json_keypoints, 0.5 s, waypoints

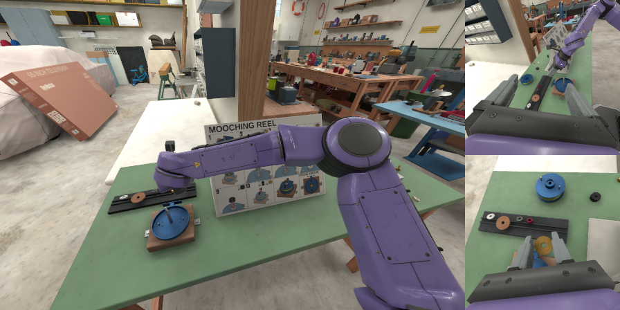R 540 76 109, 59 19 -78, 31 -95 0, 37. L 433 343 318, 43 -84 -32, -88 -31 -36, 94. Base. Camera 135 -22 495, 79 -20 -58, -25 -97 0
{"right": {"points": [469.2, 52.5, 203.0, 531.6, 102.7, 109.1, 549.2, 48.4, 109.1]}, "left": {"points": [380.8, 444.1, 356.1, 382.9, 325.2, 296.8, 482.9, 360.9, 338.3]}, "base": [0.0, 0.0, 0.000]}

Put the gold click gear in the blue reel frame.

{"right": {"points": [382.6, 33.4, 239.8, 417.4, 103.4, 145.2, 453.1, 66.8, 145.1]}, "left": {"points": [380.8, 444.1, 356.1, 382.9, 325.3, 296.7, 482.9, 361.1, 338.2]}}
